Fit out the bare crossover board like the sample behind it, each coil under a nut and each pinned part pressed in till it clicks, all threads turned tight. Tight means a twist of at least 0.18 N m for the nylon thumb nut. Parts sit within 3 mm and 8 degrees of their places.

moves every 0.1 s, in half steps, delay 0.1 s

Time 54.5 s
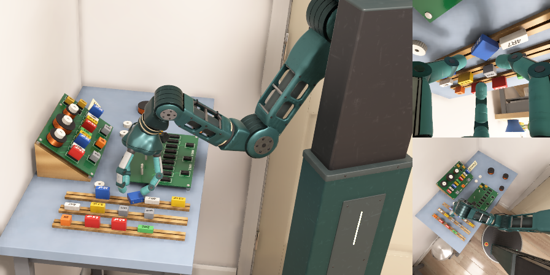C531 R472723556481592466552480417047t500468652i528516652m473516652e547697579

R503498504492434501500
R503496506494434501500
R501496506494436501500
R501496504494444501500
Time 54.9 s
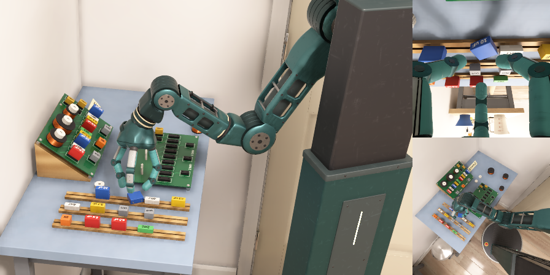C531 R473722556499590457585478452047t500468652i528516652m473516652e546697584

R500496502494452499500
R502498502496462499500
R502498502498472500500
R502500500498486500500
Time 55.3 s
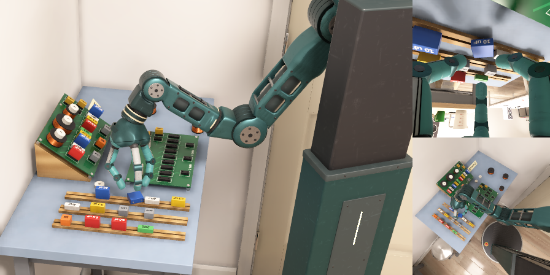C531 R473721557516588456596476487047t500468652i528516652m473516652e541694587

R500500500
hold
hold
R500514502502500500500
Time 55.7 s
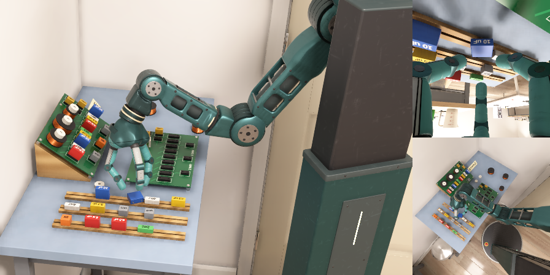C531 R474721557518588456597477493047t500468652i528516652m473516652e540694587

R500530502502498500500
R500536502
R500532502
R502520502
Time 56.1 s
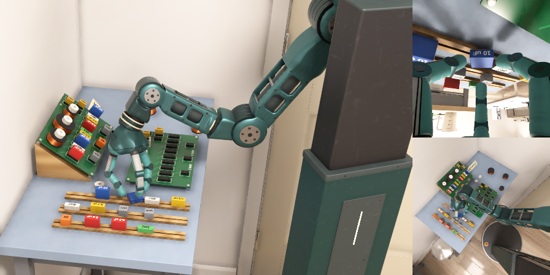C531 R474727557519588457597476494047t500468652i528516652m473516652e541694587

R502508500
Rt500500501
Rt500501501i498499500m502499500
R500502500t500506500i493496500m507496500
Rt500508500
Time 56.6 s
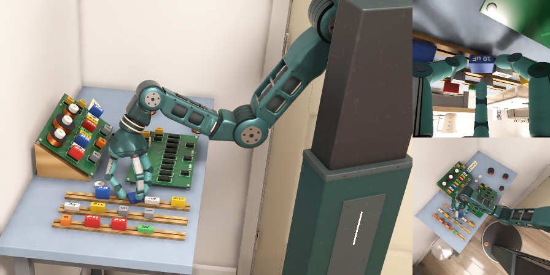C531 R474729557518588457597477494045t500469652i527515652m473515652e542695588

Rt500503499i496498499m504498499
Rt500505498i493496497m506497497
Rt500507497i490494495m508496496
Rt500504498i494497497m503498498
